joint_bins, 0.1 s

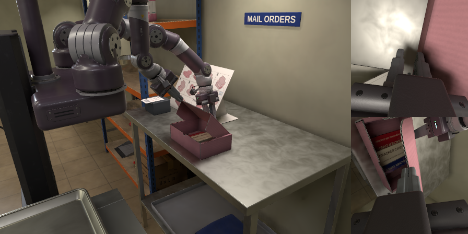R joints -45 44 8 129 43 -41 -89, 407 18 223, 65 1 -76, 76 1 65, 0. L joints -9 82 10 42 21 44 -96, 590 50 79, 2 -26 -97, -100 -2 -2, 22. Torso joints 947. Base. Camera -108 -891 560, 44 81 -37, 87 -49 -4

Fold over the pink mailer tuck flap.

127 133 131 125 126 123 134 14 128 127 129 129 128 127 128 64 128 128 128 128
